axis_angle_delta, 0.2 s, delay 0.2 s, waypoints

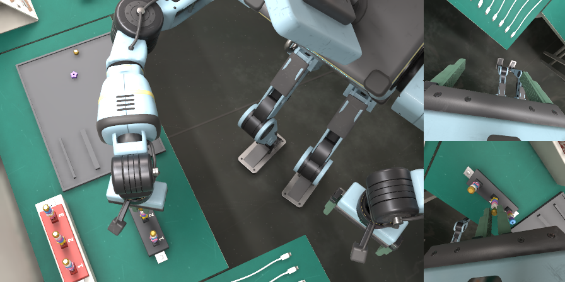R 633 -84 918, 0 0 -100, 51 -86 0, 12. L 426 284 1056, 0 0 -100, 0 -100 0, 110. Base. Camera 833 216 2099, -32 -22 -92, -64 76 4

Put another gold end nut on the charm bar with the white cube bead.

right position: -0.2 -0.1 -0.4; rotation: 0.36 -0.93 0.00 0.3; gripper: 0.8
left position: 0.0 0.0 0.0
base: 0.0 0.0 0.0
